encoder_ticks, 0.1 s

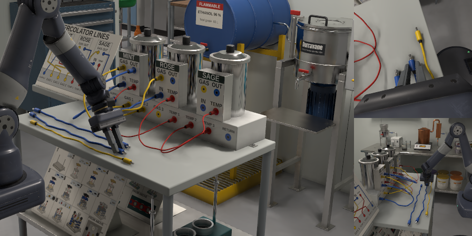R joints -1 33 107 -45 49 123, 426 -112 17, 1 -53 -85, -100 -1 0, 15. Torso joints 489. Base. Camera -716 -1407 703, 70 64 -32, 68 -73 2
2038,2427,3271,1541,2607,3449,15,489,0,0,2048

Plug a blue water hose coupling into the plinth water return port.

2037,2418,3266,1548,2617,3438,0,489,0,0,2048
